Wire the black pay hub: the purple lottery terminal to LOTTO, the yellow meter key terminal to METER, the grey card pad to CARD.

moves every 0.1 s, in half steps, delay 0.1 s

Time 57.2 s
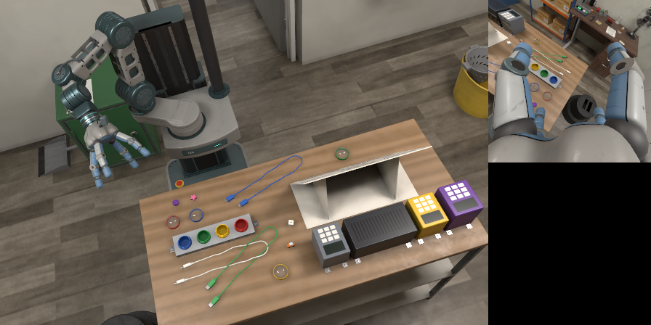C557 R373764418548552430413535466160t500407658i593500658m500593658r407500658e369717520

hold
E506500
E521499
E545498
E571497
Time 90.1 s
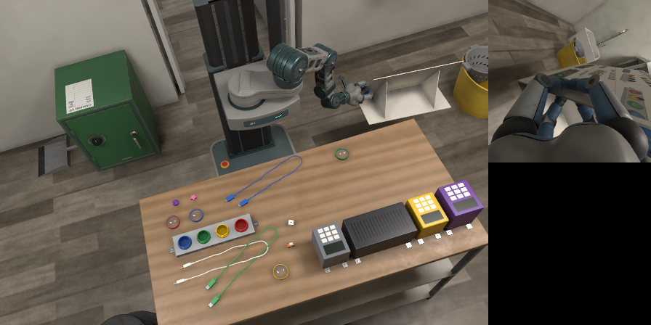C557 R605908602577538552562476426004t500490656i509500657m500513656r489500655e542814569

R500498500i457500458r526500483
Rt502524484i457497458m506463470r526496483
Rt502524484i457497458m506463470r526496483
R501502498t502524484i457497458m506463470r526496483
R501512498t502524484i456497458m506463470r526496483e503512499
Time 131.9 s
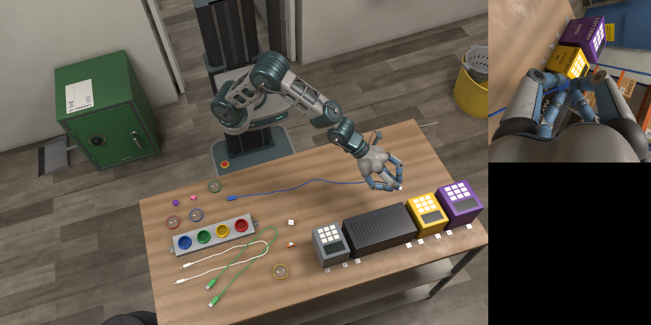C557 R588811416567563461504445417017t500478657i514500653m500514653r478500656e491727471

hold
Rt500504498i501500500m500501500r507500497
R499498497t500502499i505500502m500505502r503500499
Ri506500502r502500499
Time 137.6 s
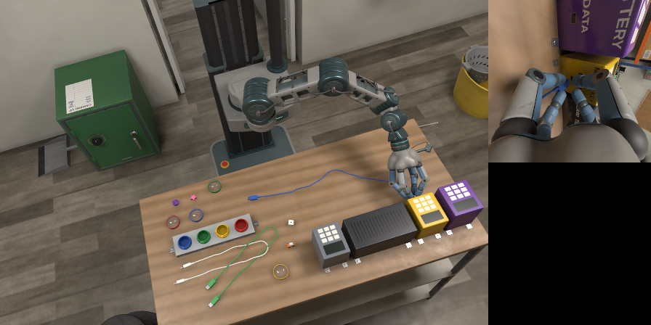C557 R606835420521563426445445438022t500477657i519500656m500519655r477500657e540754486

R504500491
R501500492
R500500494
R499500491i499500500m500499500r505499498
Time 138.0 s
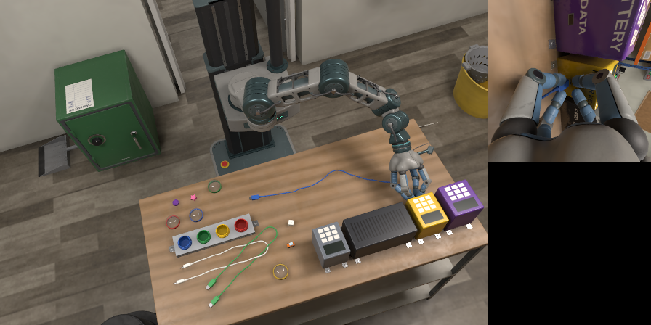C557 R607835418521564426445445437022t500477657i519500656m500519655r477500657e541755485

R500500489t500503499i498500499r506499497
Ri497500499m500497499r507499497
Ri499500500m500499500
Ri499500499m500499499
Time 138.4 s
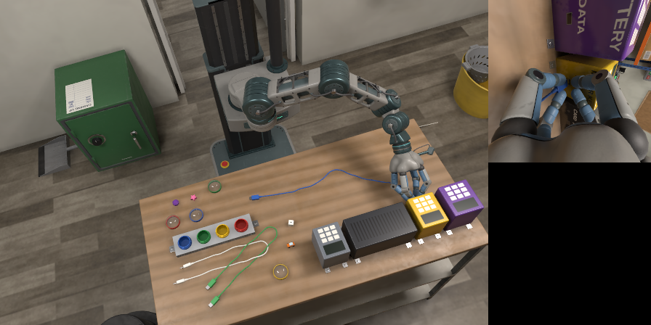C557 R607835417521563426445445437020t500477657i517500655m500517655r477500656e541755485

Rt500504498i498500499m500498499r508499497
Rt500505498i497500498m500497498r509499496
Ri497500499m500497499
Rr509499496
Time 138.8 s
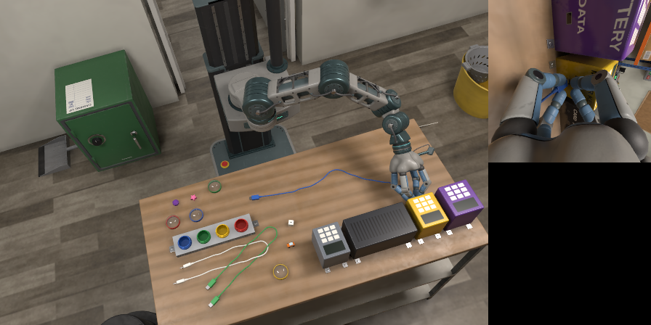C557 R607835417521564426445445437018t500478656i515500653m500515653r478500656e541755485

Rr509499496
hold
hold
hold
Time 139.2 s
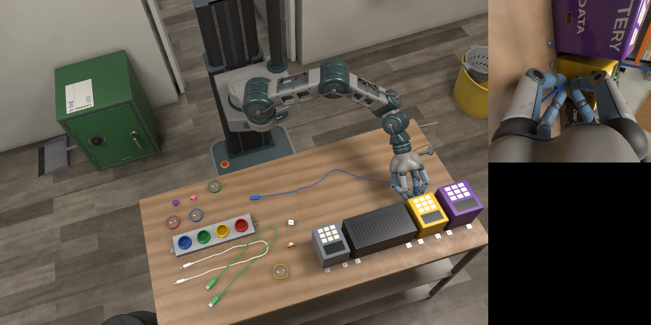C557 R607835417521564426445445437017t500477657i513500653m500513653r478500656e541755485

hold
R497500501e496504500
R498498506498502499500e498504506
R497498507496508499500i502500501m500502501r506499498e508510512
R499500513497512497500t500502499i505500502m500505502r503499499
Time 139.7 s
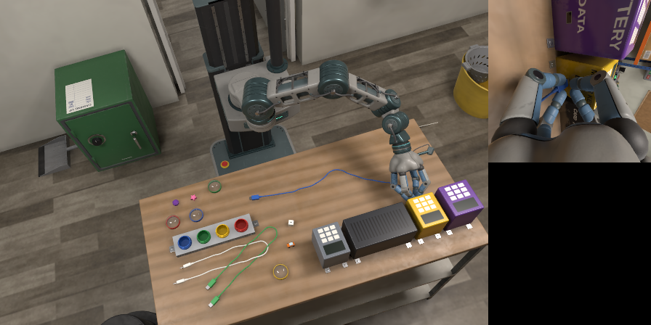C557 R606835417521563425444445438017t500477657i513500653m500513653r478500656e541756485

R500502511495514496500i506500502m500506502r502499499
R498500506495514496500t500502500r503499499
R500500504496510499500i502500501r503499499
Rr503499499
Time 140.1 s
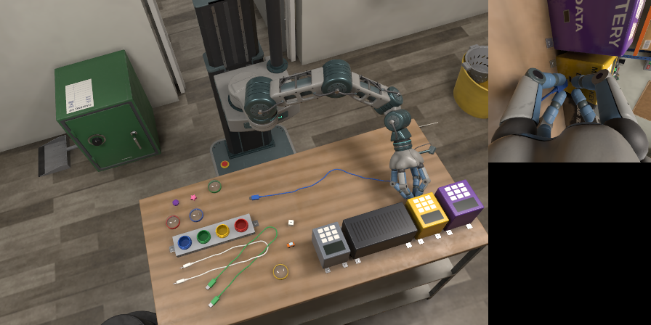C557 R606835419516560422438445445022t500477657i519500655m500518655r477500656e544759488

hold
hold
hold
R491488522500494500500
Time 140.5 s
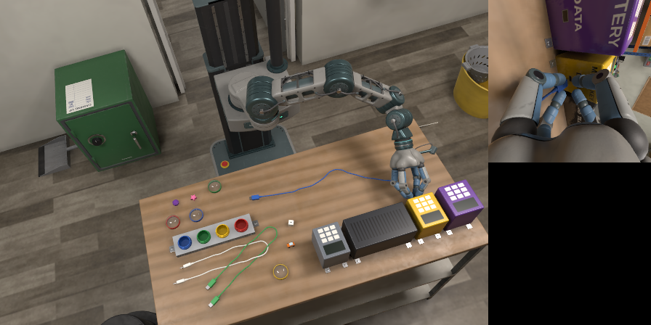C557 R606835420514560421436444446023t500477657i519500656m500519655r477500657e545760489

R484476541500488500500
R475462546500478500500
R473460537502468501500i499500499m500499500r505499498
R470456523504464501500t500504498i498500499m500498499r506499498
